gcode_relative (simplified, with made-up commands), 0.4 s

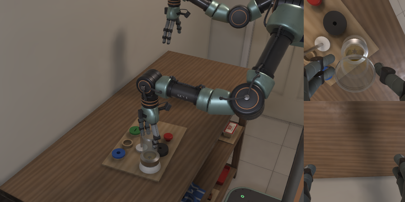R 615 -86 307, 0 0 -100, 0 100 0, 126, tips 0 -75 146, 12 74 147, -12 74 147. L 431 485 146, 0 0 -100, -79 61 0, 64, tips 0 41 145, 12 -40 147, -12 -40 146. Base. Camera -33 1335 928, 40 -74 -54, -88 -47 0

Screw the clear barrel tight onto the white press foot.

T2 G91 G1 X-0.2 Y0.1 Z-0.4 A-0.1 B0.2 C44.5 S65.1
